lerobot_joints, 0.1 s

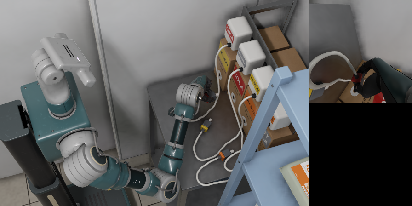R joints 37 11 -41 103 25 -77 -54, 589 54 91, 66 -21 -72, 9 97 -21, 22, tips 15 27 124, 24 65 125, 7 65 125, -11 43 56, -22 42 50. Torso joints 719. Base. Camera 76 -665 1498, 19 47 -86, 93 -37 0
{"j1.pos": 37.1, "j2.pos": 11.0, "j3.pos": -40.8, "j4.pos": 102.9, "j5.pos": 24.7, "j6.pos": -77.0, "j7.pos": -54.1, "grip.pos": 23, "thumb_x.pos": 15.2, "thumb_y.pos": 27.4, "thumb_z.pos": 124.2, "index_x.pos": 24.3, "index_y.pos": 64.5, "index_z.pos": 125.3, "middle_x.pos": 6.7, "middle_y.pos": 65.2, "middle_z.pos": 124.5, "ring_x.pos": -10.5, "ring_y.pos": 43.1, "ring_z.pos": 55.5, "little_x.pos": -22.1, "little_y.pos": 42.4, "little_z.pos": 50.3, "t1.pos": 718.5, "forward.pos": 0.0, "left.pos": 0.0, "turn_left.pos": 0.0}

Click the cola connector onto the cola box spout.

{"j1.pos": 36.8, "j2.pos": 10.5, "j3.pos": -40.3, "j4.pos": 102.9, "j5.pos": 24.2, "j6.pos": -77.4, "j7.pos": -54.6, "grip.pos": 8, "thumb_x.pos": 17.1, "thumb_y.pos": 49.5, "thumb_z.pos": 117.2, "index_x.pos": 22.0, "index_y.pos": 52.0, "index_z.pos": 121.3, "middle_x.pos": 6.1, "middle_y.pos": 55.9, "middle_z.pos": 120.6, "ring_x.pos": -10.7, "ring_y.pos": 43.4, "ring_z.pos": 55.4, "little_x.pos": -21.6, "little_y.pos": 41.9, "little_z.pos": 50.8, "t1.pos": 718.5, "forward.pos": -0.1, "left.pos": -0.1, "turn_left.pos": 0.0}
